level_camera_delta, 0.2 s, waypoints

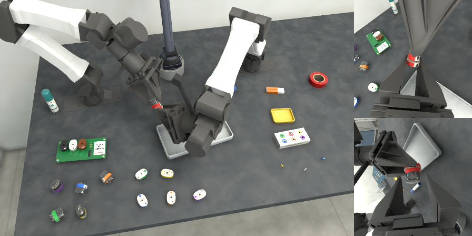R -75 681 553, 63 72 -30, -68 69 23, 50. L -60 702 536, -77 52 37, 59 35 73, 23. Camera 820, -1 81 58, 100 1 0

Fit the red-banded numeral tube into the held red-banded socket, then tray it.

R500500500500500500470 L500500500500500500490
